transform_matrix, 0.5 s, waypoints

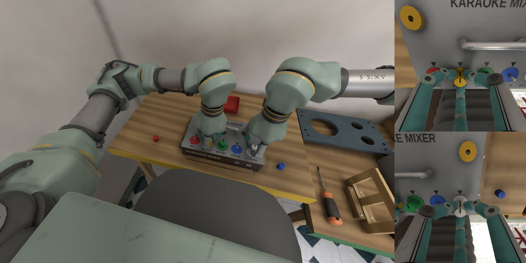R 380 -98 88, 0 0 -100, -50 -87 0, 15, tips 0 -15 147, 13 8 146, -15 8 146. L 379 53 71, 0 0 -100, 50 -87 0, 15, tips 0 15 145, 13 -8 145, -14 -7 145. Base. Camera 97 19 486, 60 16 -79, 25 -97 0
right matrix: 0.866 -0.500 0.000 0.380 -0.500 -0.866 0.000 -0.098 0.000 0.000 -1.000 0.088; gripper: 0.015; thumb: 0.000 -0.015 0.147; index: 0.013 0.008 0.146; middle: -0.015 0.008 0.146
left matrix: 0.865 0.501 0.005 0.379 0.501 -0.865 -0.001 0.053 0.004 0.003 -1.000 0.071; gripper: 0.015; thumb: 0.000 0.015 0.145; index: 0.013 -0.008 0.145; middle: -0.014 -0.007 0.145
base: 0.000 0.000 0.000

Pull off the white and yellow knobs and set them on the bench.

right matrix: 0.866 -0.501 -0.002 0.380 -0.501 -0.866 0.000 -0.098 -0.001 0.001 -1.000 0.094; gripper: 0.001; thumb: 0.000 0.007 0.134; index: -0.011 -0.007 0.128; middle: 0.009 -0.007 0.129
left matrix: 0.865 0.502 0.001 0.380 0.502 -0.865 0.001 0.053 0.001 0.000 -1.000 0.062; gripper: 0.000; thumb: 0.000 -0.003 0.135; index: -0.011 0.006 0.129; middle: 0.012 0.006 0.129
